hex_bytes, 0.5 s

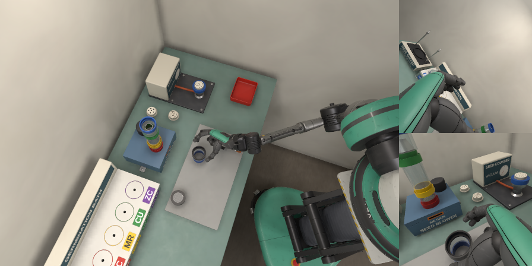R 10 1111 411, -62 71 -32, -46 0 89, 79, tips 15 0 125, 24 94 125, 6 94 125, -10 40 66, -22 39 60. L 121 746 -61, -46 2 89, 88 -13 46, 96, tips 15 12 123, 21 -106 124, 4 -106 125, -13 -107 122, -28 -104 102. Camera 1199, 0 92 40, 100 0 0

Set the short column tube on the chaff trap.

7B17FF9008088088069888028668028007967FA7FF791801800800800800800800800800800800800800000800800800800800800800800800800800800800800800
